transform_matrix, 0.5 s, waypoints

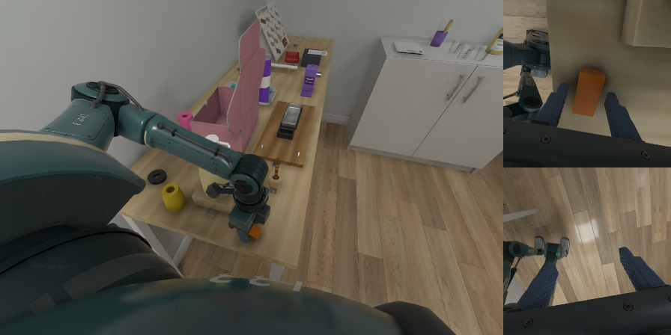R 388 -341 228, -1 0 -100, 28 -96 0, 84. L 317 211 23, 0 0 -100, 99 13 0, 50. Base. Head 35 46. Camera 95 47 533, 57 40 -72, 58 -81 0
right matrix: 0.961 0.276 -0.010 0.388 0.276 -0.961 -0.001 -0.341 -0.010 -0.001 -1.000 0.228; gripper: 0.084
left matrix: -0.127 0.992 0.001 0.317 0.992 0.127 0.004 0.211 0.004 0.001 -1.000 0.023; gripper: 0.050
base: 0.000 0.000 0.000
head: 0.619 0.800

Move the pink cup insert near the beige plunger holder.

right matrix: 0.961 0.276 -0.009 0.388 0.276 -0.961 -0.001 -0.341 -0.009 -0.001 -1.000 0.228
left matrix: -0.127 0.992 0.000 0.319 0.992 0.127 0.004 0.215 0.004 0.001 -1.000 0.081; gripper: 0.053
head: 0.617 0.799
